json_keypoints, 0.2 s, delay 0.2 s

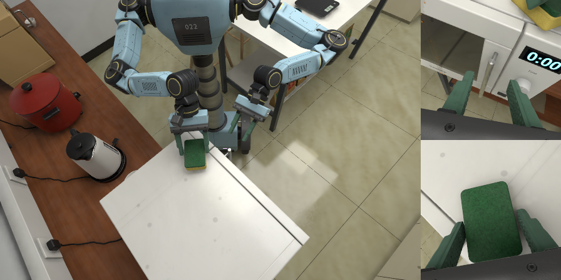R 591 42 321, 59 6 -80, 12 -99 1, 70. L 504 179 266, 69 -45 -57, -54 -84 0, 46. Camera 880 179 969, -44 -12 -89, -6 99 -11
{"right": {"points": [519.5, 34.1, 417.9, 585.3, 86.2, 321.1, 595.7, -2.9, 321.7]}, "left": {"points": [421.6, 232.7, 333.9, 486.6, 151.4, 265.8, 522.3, 206.4, 265.8]}}

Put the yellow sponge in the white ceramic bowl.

{"right": {"points": [519.5, 33.9, 418.0, 587.1, 69.7, 321.4, 593.7, 13.4, 321.8]}, "left": {"points": [421.5, 232.7, 333.9, 486.5, 151.5, 265.7, 522.2, 206.5, 265.8]}}
